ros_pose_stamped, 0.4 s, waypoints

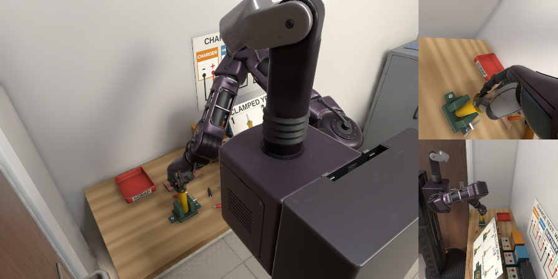R 363 63 123, 0 -1 -100, 88 47 0, 11, tips 24 29 103, 21 53 105, 1 52 105, -9 35 47, -18 35 42. Base. Camera -190 265 697, 71 -40 -58, -52 -85 -6
pose: {position: {x: 0.3629, y: 0.0629, z: 0.1234}, orientation: {x: 0.517, y: 0.856, z: -0.002, w: 0.002}}
gripper: {position: 0.0105}
thumb: {thumb_x: 0.0242, thumb_y: 0.0294, thumb_z: 0.1027}
index: {index_x: 0.0214, index_y: 0.0527, index_z: 0.1051}
middle: {middle_x: 0.0015, middle_y: 0.0524, middle_z: 0.1049}
ring: {ring_x: -0.0088, ring_y: 0.0352, ring_z: 0.0473}
little: {little_x: -0.0183, little_y: 0.0353, little_z: 0.0424}
base: {forward: 0.0000, left: 0.0000, turn_left: 0.000}

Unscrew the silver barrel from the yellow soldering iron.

pose: {position: {x: 0.3633, y: 0.0630, z: 0.1239}, orientation: {x: 0.103, y: 0.995, z: 0.001, w: 0.001}}
gripper: {position: 0.0000}
thumb: {thumb_x: 0.0204, thumb_y: 0.0666, thumb_z: 0.0785}
index: {index_x: 0.0159, index_y: 0.0287, index_z: 0.0951}
middle: {middle_x: 0.0040, middle_y: 0.0292, middle_z: 0.0920}
ring: {ring_x: -0.0090, ring_y: 0.0354, ring_z: 0.0472}
little: {little_x: -0.0180, little_y: 0.0353, little_z: 0.0422}
base: {forward: 0.0001, left: 0.0002, turn_left: 0.000}
